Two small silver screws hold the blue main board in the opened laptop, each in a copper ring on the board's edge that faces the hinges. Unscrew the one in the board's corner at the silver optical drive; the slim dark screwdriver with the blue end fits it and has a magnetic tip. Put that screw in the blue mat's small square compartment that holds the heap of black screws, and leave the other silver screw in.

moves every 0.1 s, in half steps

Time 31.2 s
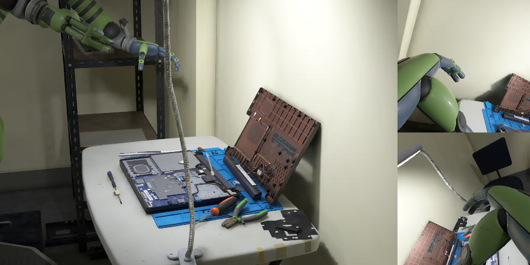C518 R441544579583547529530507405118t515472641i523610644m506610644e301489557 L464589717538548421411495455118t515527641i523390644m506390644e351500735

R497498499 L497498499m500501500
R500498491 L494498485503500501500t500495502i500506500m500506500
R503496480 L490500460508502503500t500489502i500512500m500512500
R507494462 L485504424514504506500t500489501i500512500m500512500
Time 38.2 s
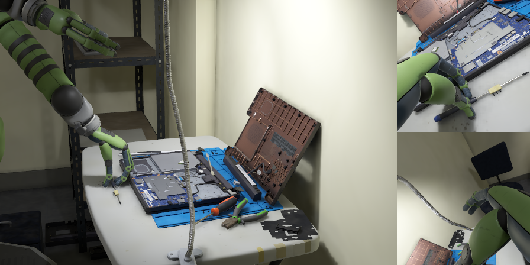C518 R448542550583547529530507405118t515472641i523610644m506610644e302489557 L440642589497600499405497470016t515475647i523444644m506445644e351530627

Lt500495500i500506500m500504501
L503502505t500495500i500505500m500505500
L502502504t500495500i500505500m500505500
Lt500499500i500505500m500506500
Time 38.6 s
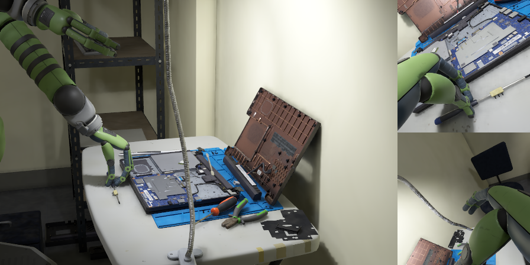C518 R448542550583547529530507405118t515472641i523610644m506610644e302489557 L441642589496600499405496471008t515473646i523450644m506450644e352530628

Lt500497500i500501499m500501499
Lt500492500i499502498m500501498
Lt501487500i499504498m500502498
Li499505498
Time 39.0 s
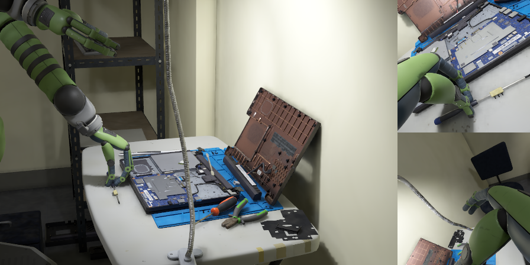C518 R448542550583547529530507405118t515472641i523610644m506610644e302489557 L441642589496600499405496471007t515472646i523451644m506450644e353530628

Lt501488500i499506498
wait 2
Rt500505502i500495500m500494500 L498496501m500504498
Rt500511502i500489500m500489500 L496488502
Rt500512502i500488500m500488500 L494474501
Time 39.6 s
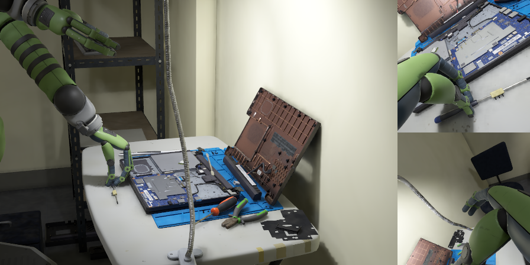C518 R448542550583547529530507405111t515478643i523604644m506604644e302489557 L441641589496600499405496470006t515472647i523451644m506450644e353530628

Rt500508503i500488500m500488500 L491458500500502500500
Rt500510500i500488500m500488500 L488434502502508499500
Rt500508499i500488500m500488500 L486416503504518498500
Rt500504498i500488500m500488500 L486404507505530497500
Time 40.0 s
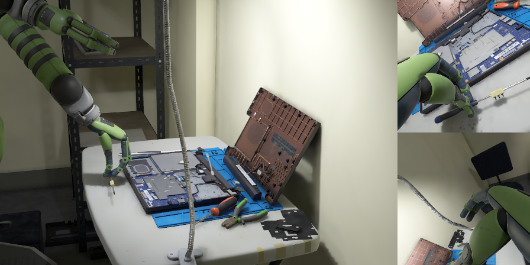C518 R448542550583547529530507405085t515490645i523590644m506590644e302489557 L440635589496600499404496472006t515471647i523451644m506450644e350524631

Rt500505500i500488500m500488500 L486404512509540495500
Rt500508499i500488500m500488500 L489410517509546495500
Rt500509500i500488500m500488500 L490418519511550494500
Rt500507501i500494500m500494500 L492426520510550493500
